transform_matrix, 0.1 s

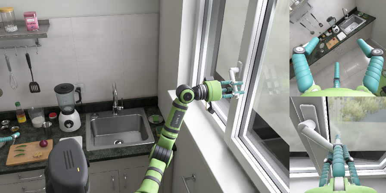R 394 -686 1636, -3 -100 2, -83 4 56, 30. L 364 230 1565, 89 -24 -39, -26 -97 1, 102. Camera -495 -119 2173, 85 -17 -51, -19 -98 0
right matrix: 0.559 -0.829 -0.026 0.394 0.006 0.036 -0.999 -0.686 0.829 0.558 0.025 1.636; gripper: 0.030
left matrix: 0.376 -0.261 0.889 0.364 -0.094 -0.965 -0.243 0.230 0.922 0.008 -0.388 1.565; gripper: 0.102

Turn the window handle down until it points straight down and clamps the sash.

right matrix: 0.417 -0.909 -0.010 0.410 0.010 0.016 -1.000 -0.685 0.909 0.417 0.015 1.625; gripper: 0.000
left matrix: 0.376 -0.261 0.889 0.363 -0.094 -0.965 -0.243 0.230 0.922 0.008 -0.387 1.566
